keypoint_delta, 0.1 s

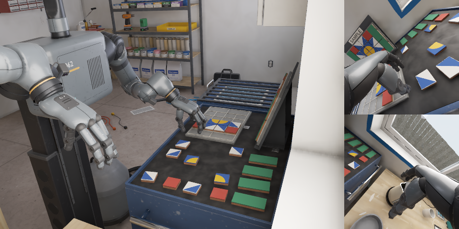R -204 325 545, -1 100 0, 90 0 -45, 96, tips 17 -13 122, 29 106 123, 6 107 125, -18 107 121. L 37 543 1025, 13 99 -1, -91 12 40, 55, tips 17 -11 124, 27 -82 125, 6 -82 125, -13 -40 67. Base. Camera 597, -3 42 91, 100 7 0

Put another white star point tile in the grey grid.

R500500500500500499500500499t500500500 L476501461492497499486504504t500500500i500500500m500500500r500500500 B500500500
